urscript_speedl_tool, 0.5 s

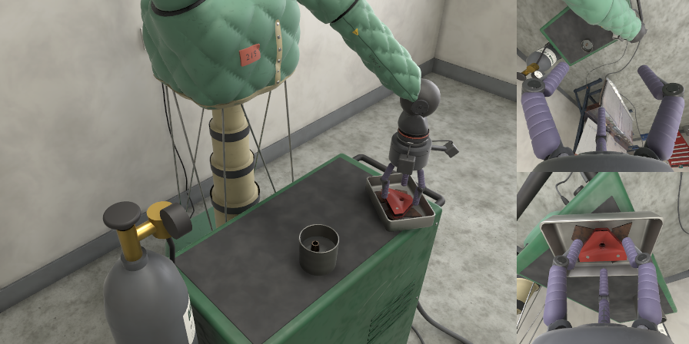R 302 722 840, 0 100 0, 61 0 -79, 66. L 182 167 786, 0 100 0, 75 0 66, 102. Camera 1510, -2 61 79, 100 4 0

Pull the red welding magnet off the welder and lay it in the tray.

speedl(in_tool([0.001, -0.001, -0.159, -0.01, 0.00, 0.00]), a=5) # right
rq_move(56) # right
speedl(in_tool([0.000, 0.000, 0.000, 0.00, 0.00, 0.00]), a=5) # left
rq_move(0) # left
